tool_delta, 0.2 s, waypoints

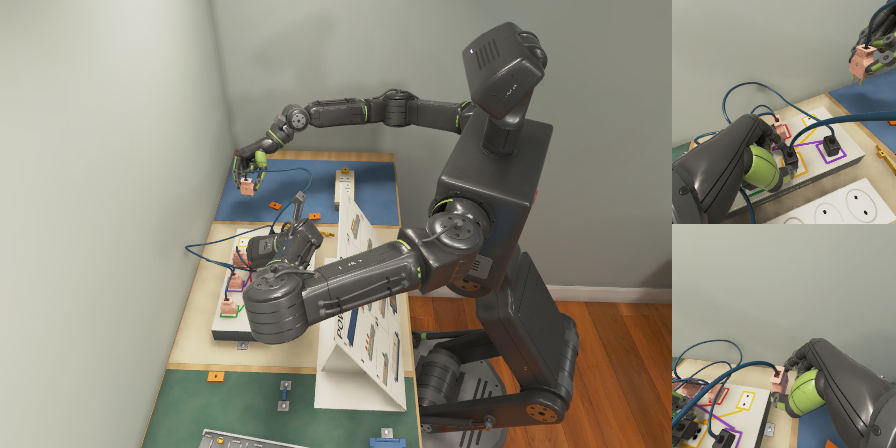R -233 806 979, -13 75 -65, -99 -4 15, 17, tips 15 24 124, 15 67 126, 7 45 63, -10 43 55, -22 42 50. L -164 882 793, 1 91 42, 100 1 -4, 10, tips 15 -29 124, 16 -64 125, 7 -45 63, -10 -43 56, -22 -41 51. Base. Camera 1768, 0 70 72, 100 -1 0

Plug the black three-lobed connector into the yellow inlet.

R500500500500500500484t502520495i503480493m500500500r500500500l500500500 L500500500500500500490t505461482i508539478m500500500r500501500l501501501 B500501500
